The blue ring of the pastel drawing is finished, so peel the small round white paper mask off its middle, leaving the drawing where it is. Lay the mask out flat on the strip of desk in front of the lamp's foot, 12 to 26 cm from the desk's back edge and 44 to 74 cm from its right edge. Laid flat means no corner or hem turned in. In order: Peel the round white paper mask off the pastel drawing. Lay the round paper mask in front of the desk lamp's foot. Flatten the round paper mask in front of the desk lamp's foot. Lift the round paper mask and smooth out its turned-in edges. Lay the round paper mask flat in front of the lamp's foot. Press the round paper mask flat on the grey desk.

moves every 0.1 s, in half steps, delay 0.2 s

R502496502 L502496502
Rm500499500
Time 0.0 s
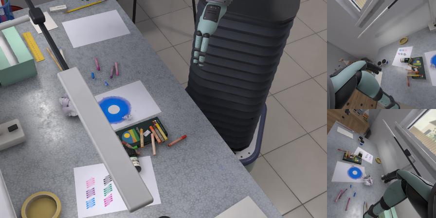C550 R454669500500600500472500404081t513490603i518589604m503590605e471569569 L528670441500600500527500596080t513510603i518411604m503411605e601592454

Ri498500500m500484499
Ri496500500m500463488
Ri496500500m501453468
Ri497500500m502464463
Rm501483472
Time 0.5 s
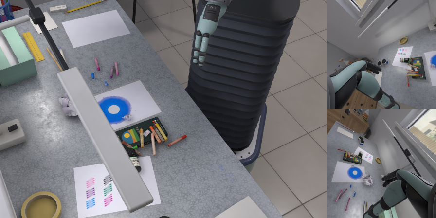C550 R454669500500600500472500404069t513490603i515589604m504553593e471569569 L528670441500600500527500596080t513510603i518411604m503411605e601592454

hold
Rm500498494
Rm500500496
R502496498498500502500
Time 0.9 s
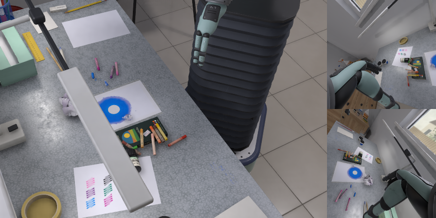C550 R454669500500600500472500404060t513489603i513589604m505536565e471569569 L528670441500600500527500596080t513510603i518411604m503411605e601592454

R494496486494502504500
R481494468488502506500e466534513
R471492447482504508500e448556521
R467496433480506510500e434578515 L502498502
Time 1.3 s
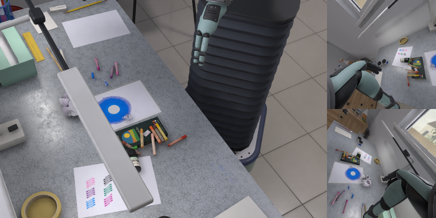C550 R452669496498600495472495404061t513489603i513589604m505537563e468573570 L528670441500600500527500596080t513510603i518411604m503411605e601592454

R473504422486504510500e424598503
R491514414494500506500e422614483
R518520410504492500500e431618459
R548522409512482498500e443612433
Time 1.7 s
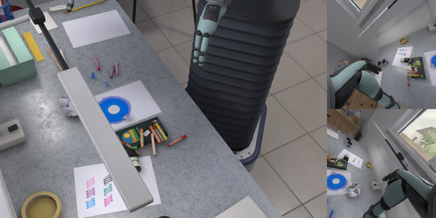C550 R446671479493599486470484406061t513489603i513589604m505537563e452593570 L528670441500600500527500596080t513510603i518411604m503411605e601592454

R576520413518472496500e457598417
R589510428520464494500e476576412
R589502446518462494500
R575498463512466496500
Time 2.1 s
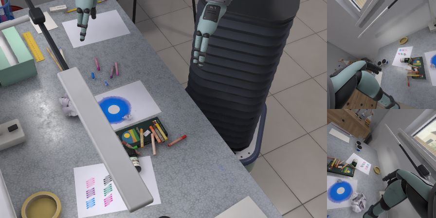C550 R460676461498600499489498401061t513489603i513589604m505537563e443614553 L528670441500600500527500596080t513510603i518411604m503411605e601592454

R548494481506478498500
R522494494504490500500
hold
hold
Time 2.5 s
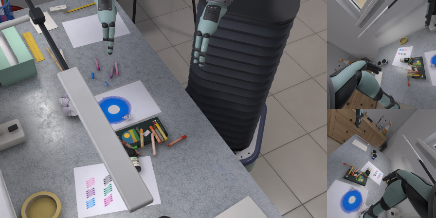C550 R471676455499600506507506400061t513489603i513589604m505537563e442619544 L528670441500600500527500596080t513510603i518411604m503411605e601592454

hold
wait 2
R504496502
R506494504
hold
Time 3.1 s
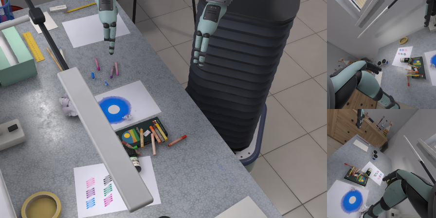C550 R471676455500600506507506400061t513489603i513589604m505537563e442619544 L528670441500600500527500596080t513510603i518411604m503411605e601592454

hold
hold
R502500500 L502502500
R502510500e498518498 L502512500e498518494
R502522502e498530498 L504522500e500530490
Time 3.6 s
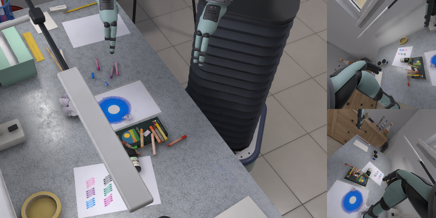C550 R471676455500600506507506400061t513489603i513589604m505537563e442619544 L528671441500600500527500596080t513510603i518411604m503411605e601592454

R502534500e496538496 L502532500e498538488
R502542500e496542496 L502540500500500500500e496542488
R502542500e496542496 L502542500e494544488
R502536502e496540496 L502538502e496542488
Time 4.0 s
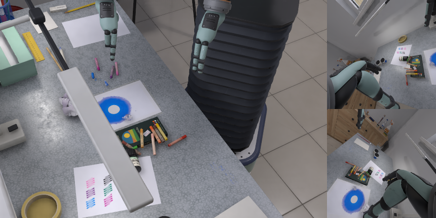C550 R471684455499600506507506400061t513489603i513589604m505537563e442627543 L528679441500600500527499596080t513510603i518411604m503411605e600600451

R504536502500500500500e496538496 L502536502e498542488
R504542502e496542494 L504540502502500500500e498546486
R502540500e496542494 L504540500e496544486
R502542500e496542494 L502544502e494548484
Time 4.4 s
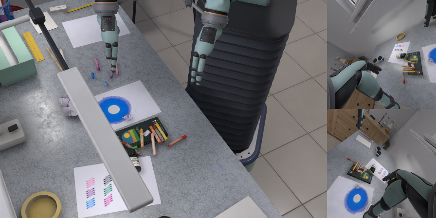C550 R471694455500600506507506400061t513489603i513589604m505537563e441636543 L528689441500600501527499596080t513510603i518411604m503411605e600610448

R502534502e496536496 L502536502e494542486
R502528502e496532496 L502530502e494536488
R502528502e498530494 L502528502e496534490
R502534502e496534492 L502534502e494542488
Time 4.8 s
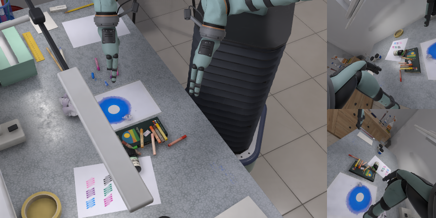C550 R471703455500600506507506400061t513489603i513589604m505537563e440644542 L528698441500600501527499596080t513510603i518411604m503411605e599619445

R504538502502500498500e496534494 L502536502e494544486
R502536500e498532494 L502534500e494538486
R502536502500500500500e498534494 L504538500e492542486
R502534502e498532494 L504536502e492540486
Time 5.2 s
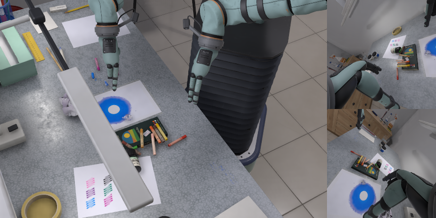C550 R471712455500600507507507400061t513489603i513589604m505537563e439650541 L528706441500600501527499596080t513510603i518411604m503411605e598627442

R502528502e500526494 L502528504e492534490
R504530504e500526494 L502530504e492536488
R504532502e502524494 L502534502e492538488
R502530500e504520494 L502530500498500500500e492534490
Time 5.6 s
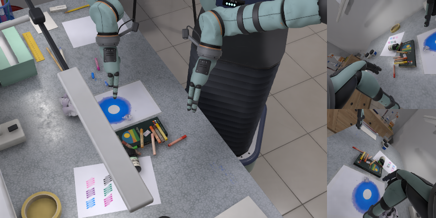C550 R471720455500600506507506400061t513489603i513589604m505537563e439656541 L528715441500600501527499596080t513510603i518411604m503411605e596635440

R502524502498500500500e508512496 L504524502e494532490
R502512504e510502500 L502512502e496520496
Re506500498 Le496504502
R502496504 L504496506498500500500
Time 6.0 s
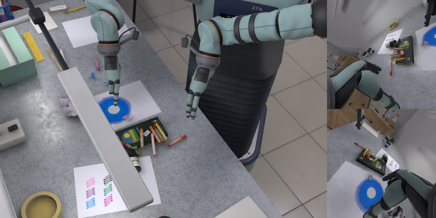C550 R471726455500600506507506400061t513489603i513589604m505537563e442657541 L528721441500600501527499596080t513510603i518411604m503411605e595640438

hold
R502500502500500500500
hold
hold
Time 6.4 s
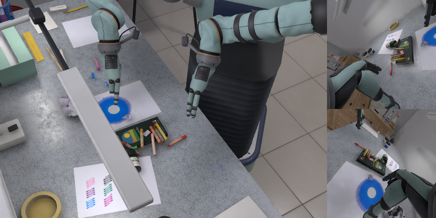C550 R471725455500600505507505400061t513489603i513589604m505537563e442656541 L528720441500600499528500596080t513510603i518411604m503411605e595639439

R502504502t500506501i500495501
R502510502500500502500t500509500i499490498
R502516500t500512495i500488494
R504520498t500513489i500487487
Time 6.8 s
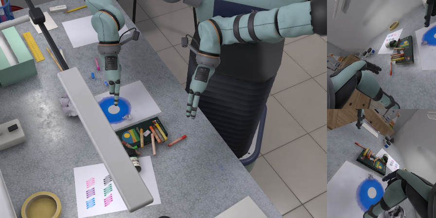C550 R471727455499600505507505400053t513494604i513583605m505537563e442657540 L528720441500600500527500596080t513510603i518411604m503411605e595639439

R502520498t500511487i500490488
R502520500t500507494i500499499
R504518500t500507499i501494499m501500498
R504516500t499499499i500498498m501500500
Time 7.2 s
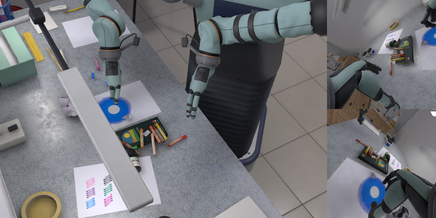C550 R471732454499600505507506400032t513509593i513570593m505537563e440662539 L528720441500600500527500596080t513510603i518411604m503411605e595639439

R502514500t500502499i500498499
R502510500t501509497i501493498m500500498
R502506500t500501498i500501499m499500500
R502504500
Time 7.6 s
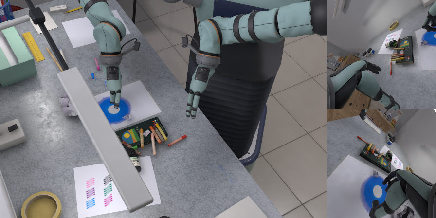C550 R472735454499600506507506400026t513512592i513566593m506537562e439665538 L528720441500600500527500596080t513510603i518411604m503411605e595639439

R502502502
Rm500500501
hold
hold
